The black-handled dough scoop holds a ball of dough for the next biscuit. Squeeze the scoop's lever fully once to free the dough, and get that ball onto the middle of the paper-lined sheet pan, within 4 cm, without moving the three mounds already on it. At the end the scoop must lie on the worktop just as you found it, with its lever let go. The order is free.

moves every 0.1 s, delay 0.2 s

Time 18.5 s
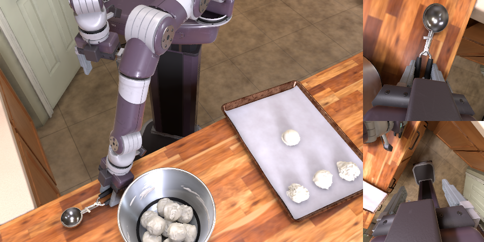C553 R450658407500600501404500527094e439550453 L447721345469592475437500578042e483610392

hold
hold
L500500501500500500538
hold
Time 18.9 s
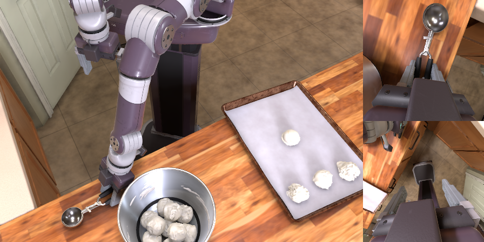C553 R450658407500600501404500527094e439550453 L447721345469592475437500578042e483609392

hold
L500499501499500501500
hold
L501493502
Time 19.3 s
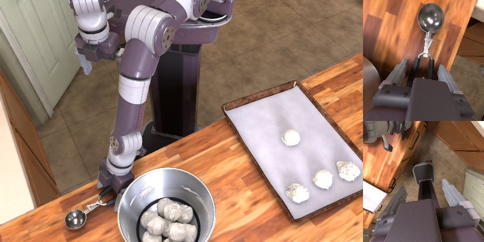C553 R450659407500600501404500527094e439550453 L447722345469592475437500578080e483610392

L501484501
L501475502
L502468503
L504463505
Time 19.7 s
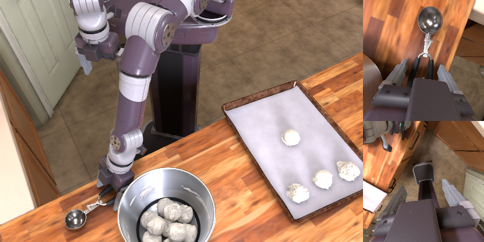C553 R450658407500600501404500527094e439550453 L447719345468591474437500578080e484607393

L507460507
L507464507
L506472506
L504484505501500499500
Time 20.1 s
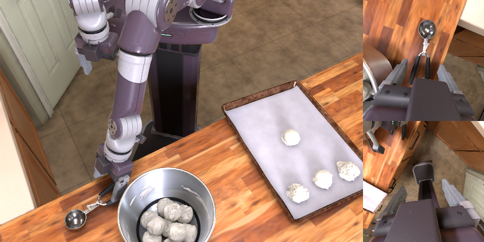C553 R450658407500600501404500527094e439550453 L448702346468591474437500578080e486590396

hold
hold
hold
hold
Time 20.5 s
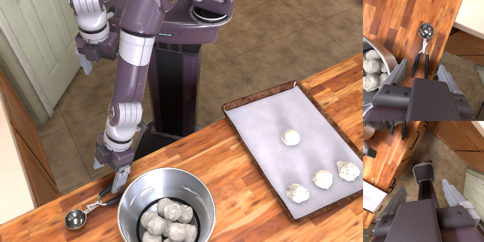C553 R450658407500600501404500527094e439550453 L449696348469592475437500578080e487586398

hold
hold
hold
hold
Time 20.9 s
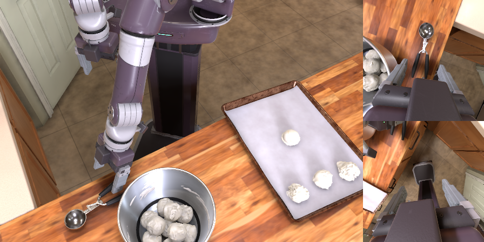C553 R450658407500600501404500527094e439550453 L449696348469592475437500578080e487586398

hold
hold
hold
hold
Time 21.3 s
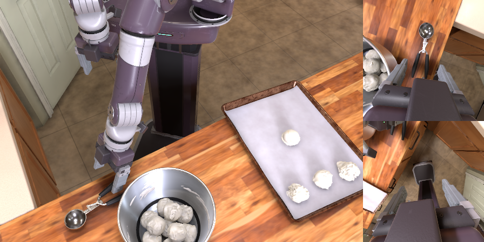C553 R450658407500600501404500527094e439550453 L449696348469592475437500578080e487586398

done
